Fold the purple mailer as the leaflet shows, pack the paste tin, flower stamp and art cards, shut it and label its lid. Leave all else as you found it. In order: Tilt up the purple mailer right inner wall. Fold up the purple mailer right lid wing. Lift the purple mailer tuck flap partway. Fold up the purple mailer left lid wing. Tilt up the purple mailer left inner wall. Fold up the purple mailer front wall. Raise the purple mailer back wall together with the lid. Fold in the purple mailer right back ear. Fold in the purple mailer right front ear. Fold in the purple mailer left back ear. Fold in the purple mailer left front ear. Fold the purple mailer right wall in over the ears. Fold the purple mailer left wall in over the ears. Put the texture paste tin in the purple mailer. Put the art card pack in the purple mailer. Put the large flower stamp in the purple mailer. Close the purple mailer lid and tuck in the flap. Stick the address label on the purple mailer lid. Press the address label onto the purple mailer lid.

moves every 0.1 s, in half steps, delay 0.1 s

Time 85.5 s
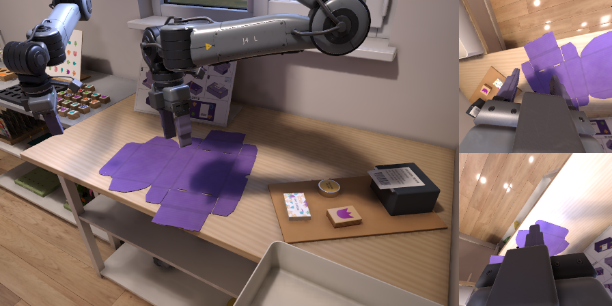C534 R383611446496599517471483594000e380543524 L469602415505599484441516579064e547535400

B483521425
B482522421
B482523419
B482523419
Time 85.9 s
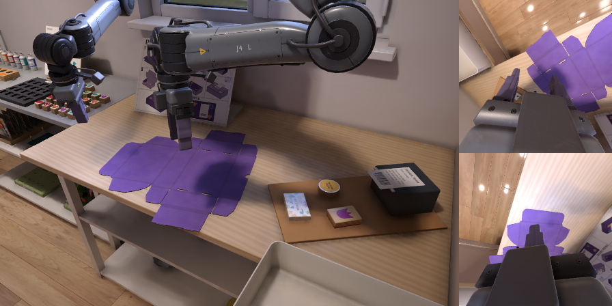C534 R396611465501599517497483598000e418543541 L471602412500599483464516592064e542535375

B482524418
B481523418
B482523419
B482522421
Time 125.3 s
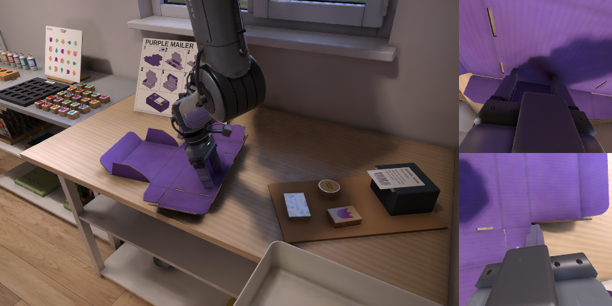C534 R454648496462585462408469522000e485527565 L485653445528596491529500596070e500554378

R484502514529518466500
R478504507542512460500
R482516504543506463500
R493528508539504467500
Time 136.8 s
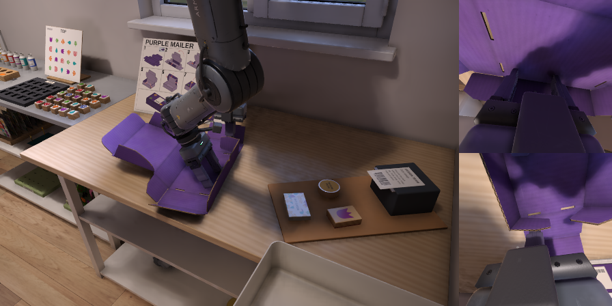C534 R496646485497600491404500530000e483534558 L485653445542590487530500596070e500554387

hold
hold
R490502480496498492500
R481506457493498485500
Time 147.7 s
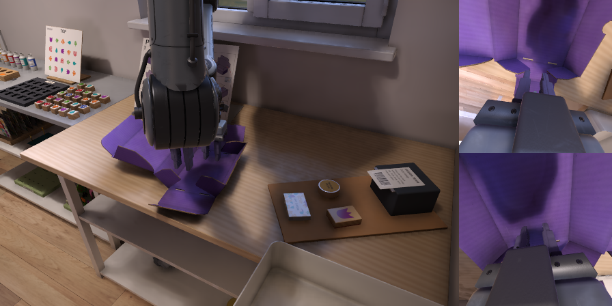C534 R482654474500600500404500529030e479543545 L466633431500600500595500470031e484550349

L501502496500500500500
hold
hold
hold
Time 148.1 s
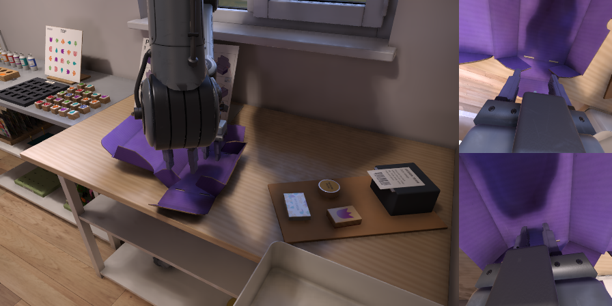C534 R482654474500600500404500529030e479543544 L466633430500600500595500470059e484550348

hold
L503512497500500500515
L503522497
L508518495
L515512493
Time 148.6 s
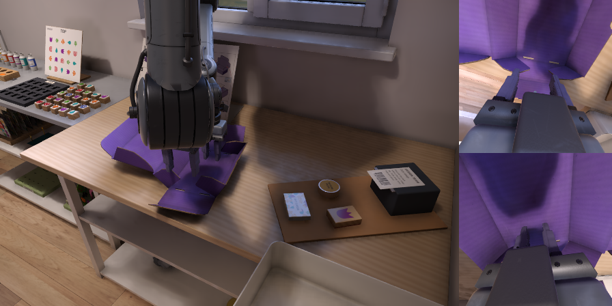C534 R482654474500600500404500529030e479543544 L466635430500600500595501470072e483550348

L520514490
R506510502 L520516492499500497477
R506476502 L513518498
R508436503500504500510 L506520506499500497460
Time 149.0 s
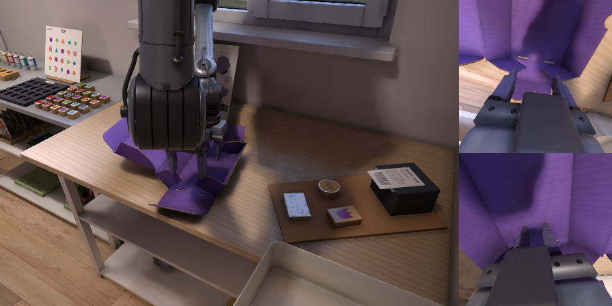C534 R483652474500600500404500529030e479543546 L470636429499600501595501470074e480549346

R516412502504528501500 L504526512499500497460
R528412504506556502500 L503534510499500497460
R542432524508568503500 L502538507498500499460
R547456553509570505500 L501538509498500499471
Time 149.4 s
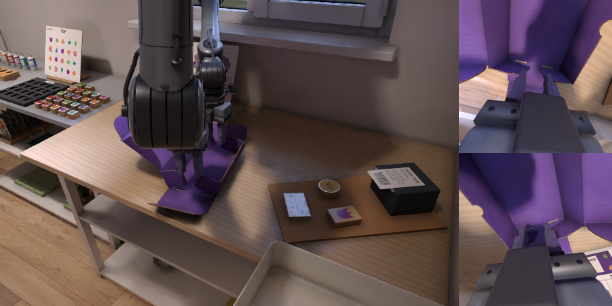C534 R487636474499600503416498555040e484539552 L471639431499600501595501470030e480550348

R554480575509570505500e507470539 L502528507
R551496582507568505500e518468538
R547506583507568505500e534466536
R544508584507568505500e543462535
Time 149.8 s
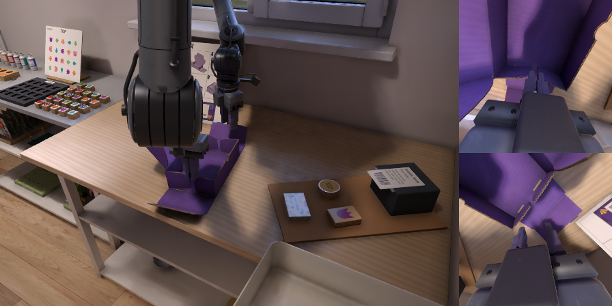C534 R500633493499599510461490592040e490531562 L471642433500600501595500470007e479551351

R538512588508568503500e547456536
R533516591508568503500
R529516589509568505500
R530520581507562505500
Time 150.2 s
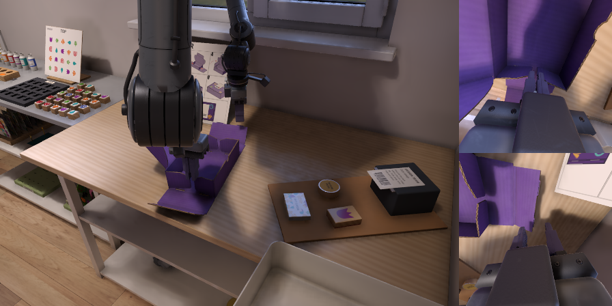C534 R507635510503599515506485599040e497523568 L471642433500600501595500470007e479551351

R518546549492538504500
R505570517481514506500
R498570499478502507500
R499556497483500507500e497520486
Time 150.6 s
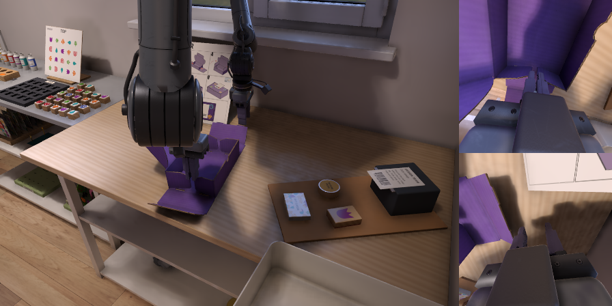C534 R510647519502600507530493595040e502520570 L471642433500600501595500470007e479551351

R499532497490500503500
R497512497496500501500
hold
hold
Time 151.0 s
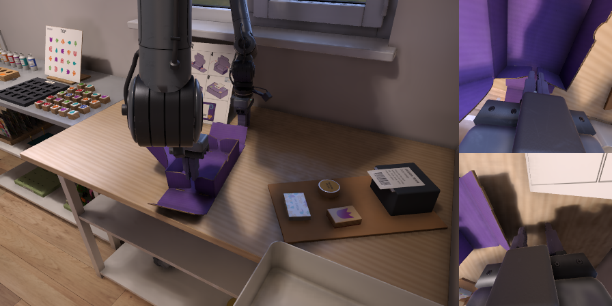C534 R510653519500600500530500595040e502523568 L471642433500600501595500470007e479551351

R500502500
hold
hold
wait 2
R503502475495504502500
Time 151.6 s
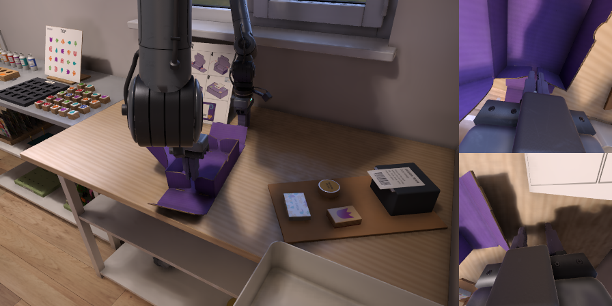C534 R510653519500600500530500595040e502523568 L471642433500600501595500470007e479551351

R506502453492506504500
R500498447490504503500
R488490451488502504500
R483482453485500505500
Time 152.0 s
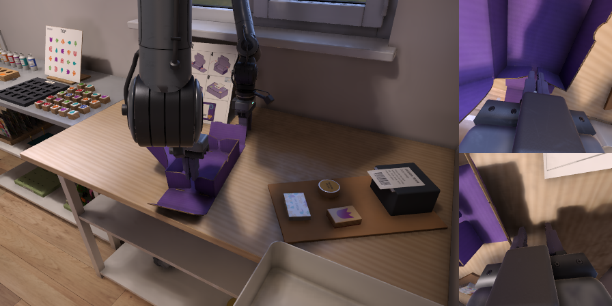C534 R510652509497600493533507594039e503525565 L471642433500600501595500470007e479551351

R485476458481500506500
R487468465476500508500
R487462470469500510500
R487464465465500513500
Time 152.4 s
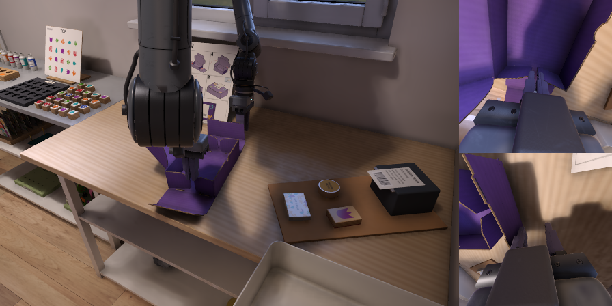C534 R507645501492597475532526591039e503521569 L471642433500600501595500470007e479551351

R485472458464500512500
R485478452464500512500e493500502
R483484453465500513500
R483490453468500512500
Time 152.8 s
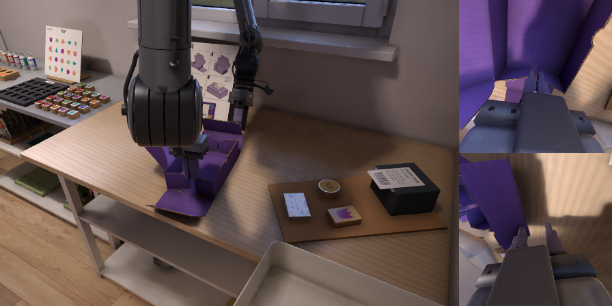C534 R504640493484587454529549582039e503520570 L471643433500600500595500470007e479551351

R483494453471500511500
R483496453480500508500
R485496454490500503494
R485500458503500497500
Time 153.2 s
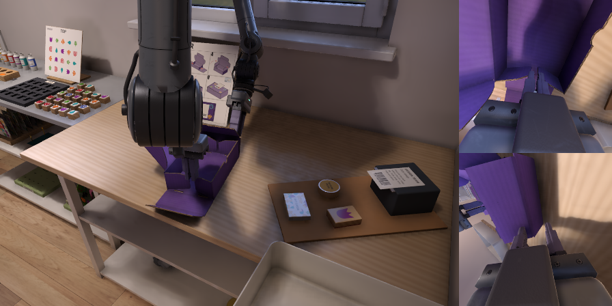C534 R500639482478576438525565572039e503524566 L471643433500600500595500470008e479551351

R489504471515500495500
R493510483524500492500
R496514492529500489500
R499516497531500490494
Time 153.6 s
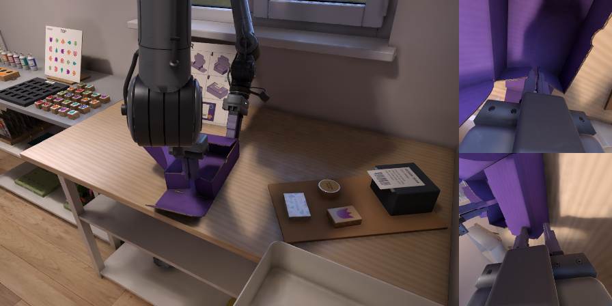C534 R499639478482584448528555579033e503526565 L471643433500600500595500470008e479551351

R498518499531500490500
R501518504534500489494
R502518507534500489500e496524477
R503514510534500489494e494526475
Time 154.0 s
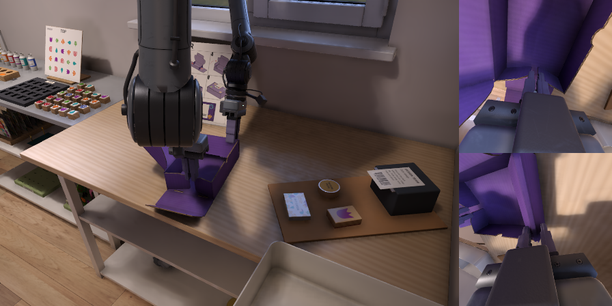C534 R499642477490595470531531590023e503530561 L471643433500600500595500470008e479551351

R502512511534500489500
R505514515536500488495
R505514517534500489500
R505514515527500491500
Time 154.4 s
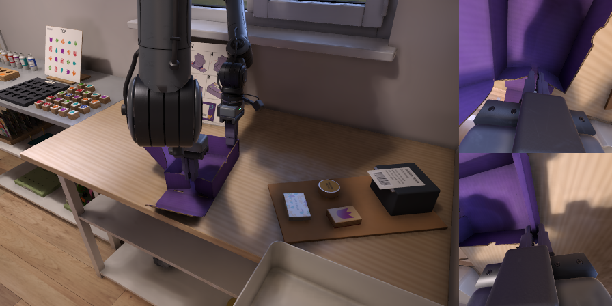C534 R499643477496599490533511594013e502535556 L471643433500600500595500470008e479551351

R504512512517500493495
R504512512513500494500
R505512515512500496497
R505512515512500496500
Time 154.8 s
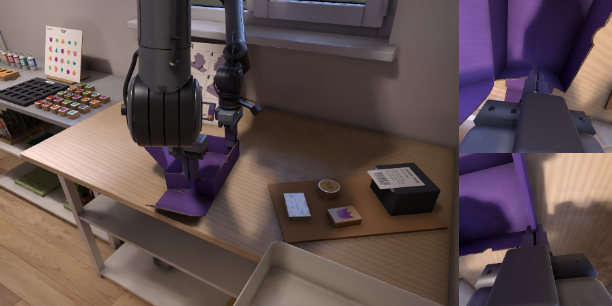C534 R498644477500600500533500594009e503538551 L471643433500600500595500470008e479551351

R505510515512500496500
hold
hold
R503512510507500498500 L501484498
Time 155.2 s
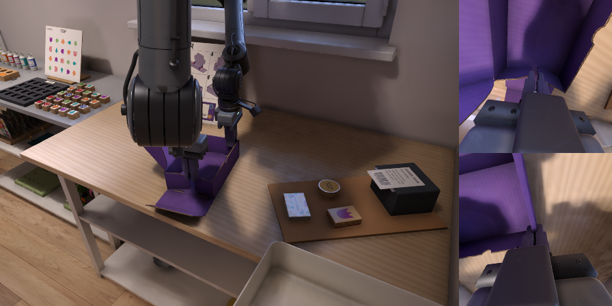C534 R498644477501600504533496594008e502539550 L471643433500600500595500470008e479551351

R501514504 L501460503503500499497
R501514503 L499448527516502491500
L495450556530506481500
L497468578535506479500
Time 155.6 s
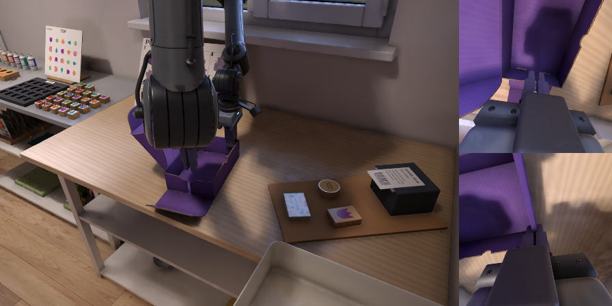C534 R499644477502600505533495594009e502540549 L470633439507599512595497468001e488551351

L505488591536504477497
L506496600538506478500
L511500600537506479500
L516504597533504480500
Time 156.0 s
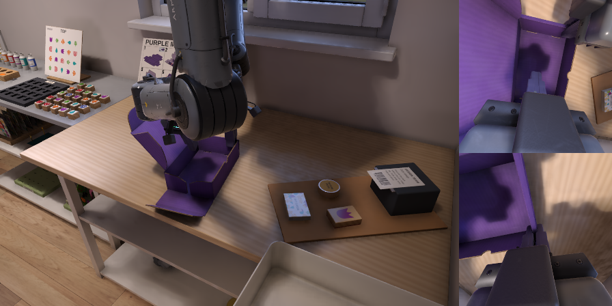C534 R499644477502600505533495594009e502540549 L472631458522591535593492463000e492554362

L523508595528504482500
L525512590516502491500
L525516579
L517520553
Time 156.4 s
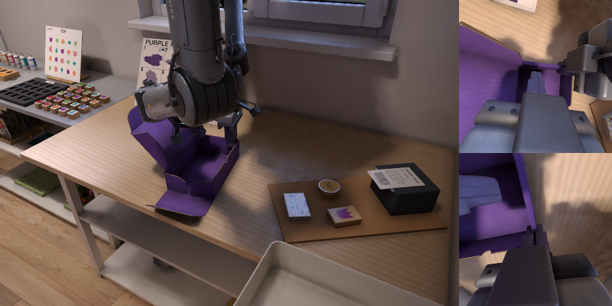C534 R499644477502600505533495594009e502540549 L477633479532581549591488459000e489555377

L507520522
L502520501
L499516496
L496516492
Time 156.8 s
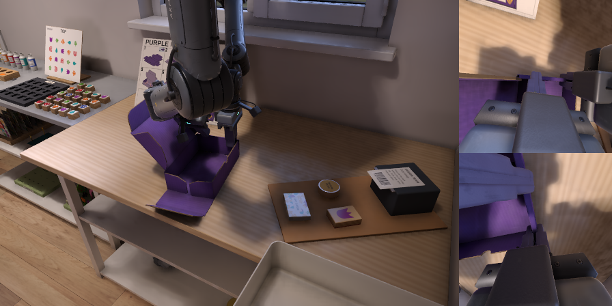C534 R499644477502600505533495594009e502540549 L479637484532581549591489459000e487555383

L498520489
L496524488
L497526486
R501512503504500499507 L497526486
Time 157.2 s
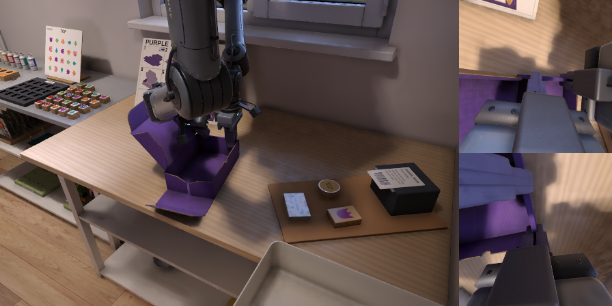C534 R498645477502600505533495594009e502540549 L479637484533580550590489459000e487555383

R501510503
hold
R501508503503500499500
hold
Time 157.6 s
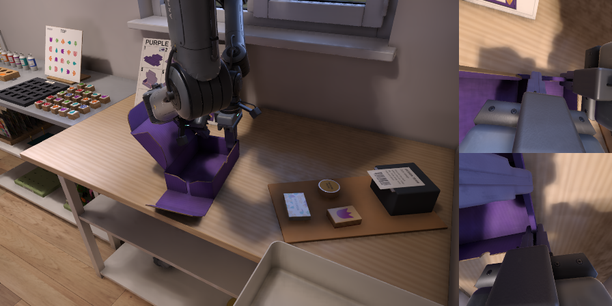C534 R498645477502600506533494594010e502540548 L479638484533580551590489459000e487556383

hold
R501508503503500499509 L497526490
R499508502 L497528490
R499506502503500499509 L497530490
hold
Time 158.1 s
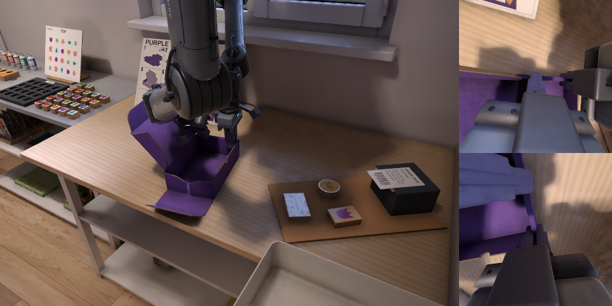C534 R499645477502600506533494594011e502540548 L479638484533580551590489459000e487555383

hold
R499508502
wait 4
R499508502500500500505 L497504490
L498480482493494502540
L509464452487478500500
